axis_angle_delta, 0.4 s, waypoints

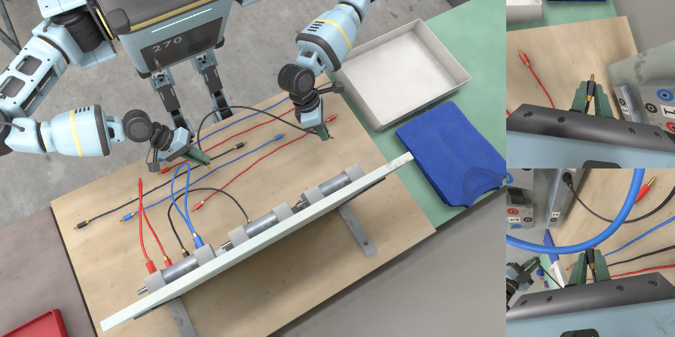R 460 -110 989, 52 54 -66, -20 -67 -71, 15. L 564 235 1030, 53 29 -79, 77 -57 30, 15. Base. Camera 783 -145 1853, -26 17 -95, 47 88 3

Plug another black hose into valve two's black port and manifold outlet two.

right position: -1.3 -11.2 0.1; rotation: 0.93 -0.35 0.13 28.4; gripper: 0.0
left position: 3.3 -15.0 0.5; rotation: -0.32 -0.33 -0.89 24.4; gripper: 0.0
base: 0.0 0.0 0.0
